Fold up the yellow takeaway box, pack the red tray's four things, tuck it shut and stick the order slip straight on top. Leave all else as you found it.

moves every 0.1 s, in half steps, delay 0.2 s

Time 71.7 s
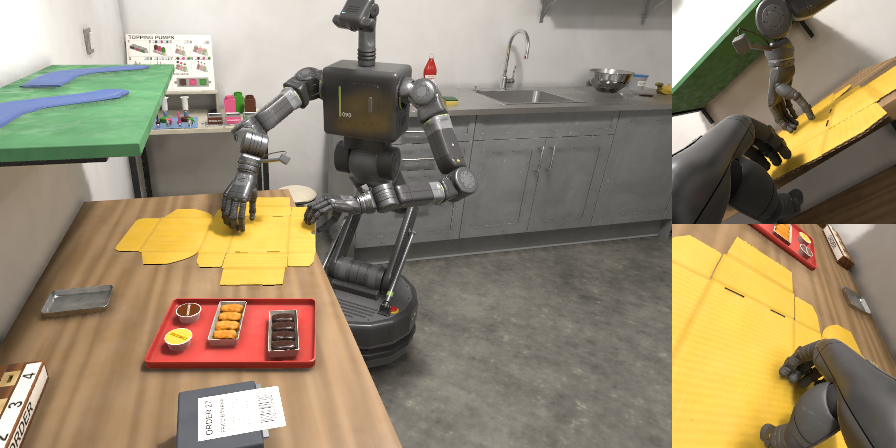C524 R438639559500600502473502404058t515510625i521583626m504583625r488583622l473586609e425601658 L485644570433572480568570521036t515479624i521427625m504428625r488427622l472425609e600630624

R500514502
R501520504
R499522504
R499526504t500501500
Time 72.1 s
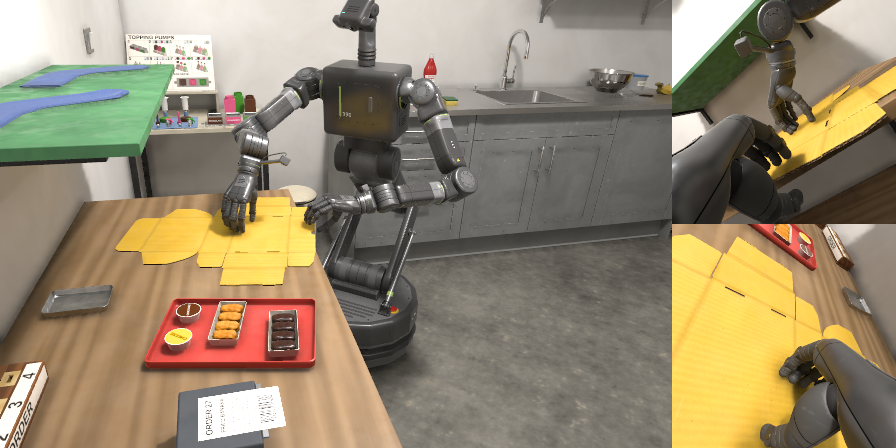C524 R438640559500600501473500404057t515510625i521582625m504582625r488583622l473586609e425601658 L486644570433572480569570520036t515479624i521427625m504428625r488427622l472425609e600630623

R499528504m500502500
R499528504504500499500i501502500
hold
Rt501502500m500502501
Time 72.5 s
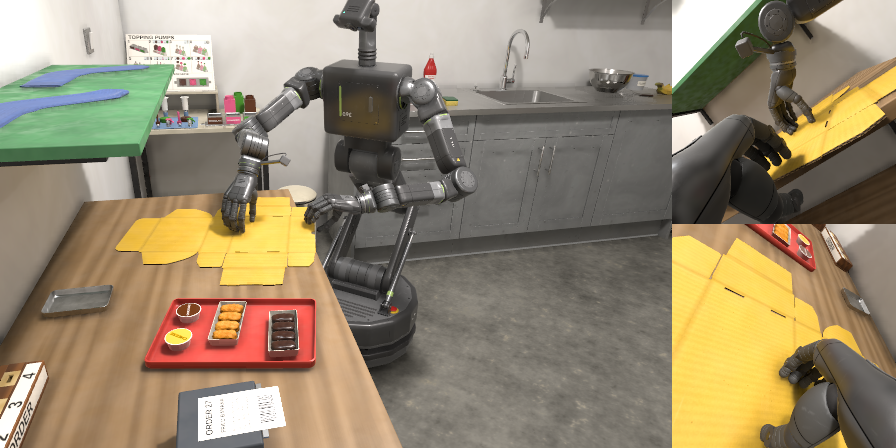C524 R438640559500600500473500404057t515510624i521582625m504582625r488583622l473586609e425601658 L486644570433572480569570520036t515479624i521427625m504428625r488427622l472425609e600630623

hold
Ri501503501
R501530504t501503500 L489498496
L474498496
L464496496
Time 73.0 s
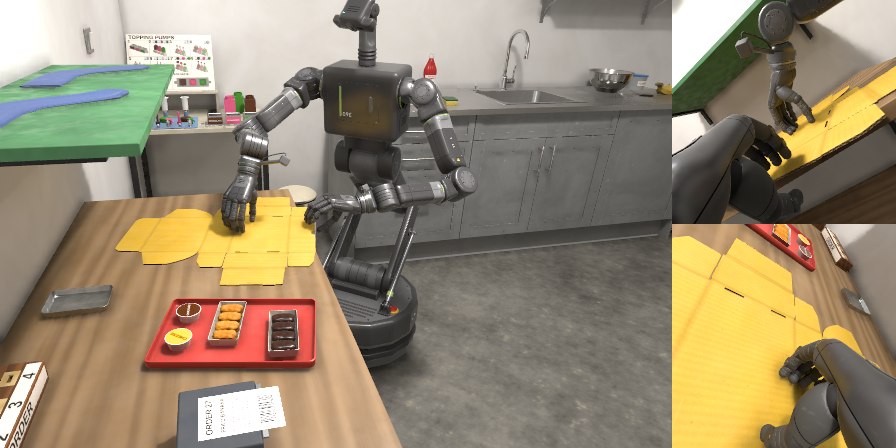C524 R438640558500600500473500404058t515509624i521582625m504582625r488583622l473586609e425602658 L485644570433572480569570520036t515479624i521427625m504428625r488427622l472425609e600630623

Rt501504500i501504500 L464494496
Rm500503501 L474482485
L489464468502500498500
L497454460501500496500
